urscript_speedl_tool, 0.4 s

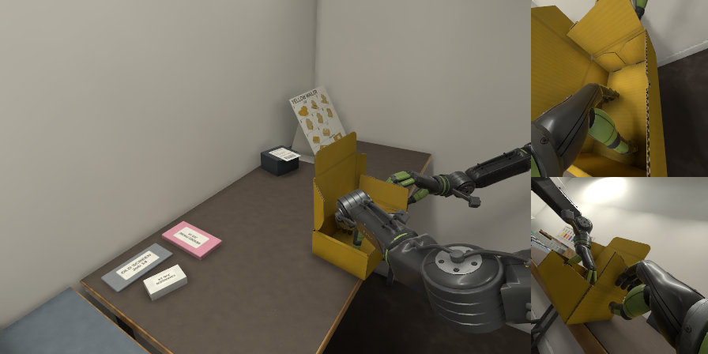R 359 510 800, -84 53 -13, -53 -85 -8, 34, tips 15 22 125, 21 71 125, 4 71 125, -12 72 121, -28 74 109. L 221 581 686, 1 100 2, -24 2 -97, 96, tips 15 10 123, 21 -105 125, 4 -106 125, -12 -107 121, -28 -104 102. Base. Camera 1396, -2 46 89, 100 4 0

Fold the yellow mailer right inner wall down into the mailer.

speedl(in_tool([0.028, 0.030, 0.054, 0.48, 0.32, -0.29]), a=5) # right
rq_move(162) # right
set_thumb([0.000, 0.000, 0.000]) # right
set_index([-0.001, 0.004, 0.001]) # right
set_middle([0.000, 0.000, 0.000]) # right
set_ring([0.000, 0.000, 0.000]) # right
set_little([0.000, 0.000, 0.000]) # right
speedl(in_tool([0.000, 0.000, 0.000, 0.00, 0.00, 0.00]), a=5) # left
rq_move(29) # left
set_thumb([0.000, 0.000, 0.000]) # left
set_index([0.000, 0.000, 0.000]) # left
set_middle([0.000, 0.000, 0.000]) # left
set_ring([0.000, 0.000, 0.000]) # left
set_little([0.000, 0.000, 0.000]) # left
set_base([0.000, 0.000, 0.000])
